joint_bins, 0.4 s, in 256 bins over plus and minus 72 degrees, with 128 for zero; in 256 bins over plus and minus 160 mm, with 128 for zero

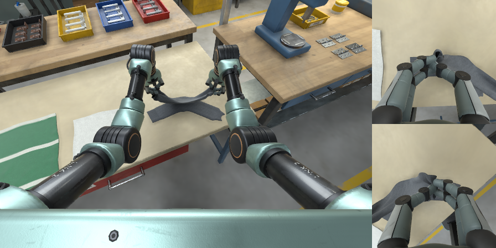R joints 43 -11 60 -10 -90 122, 677 -140 920, 24 1 -97, -43 -90 -11, 0, tips 0 -4 142, 12 7 145, -12 7 145. L joints 43 -10 60 -9 -90 123, 677 144 920, 24 0 -97, 45 -89 11, 0, tips 0 -1 140, 12 -3 145, -12 1 142. Torso joints 762. Base. Head 0 58. Camera 121 -5 1509, 53 0 -85, 0 -100 0

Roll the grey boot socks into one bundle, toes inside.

127 128 130 128 127 128 0 128 128 128 128 128 128 128 128 128 127 127 130 127 127 128 0 128 128 128 128 128 128 128 128 128 128 129 129 128 128 128
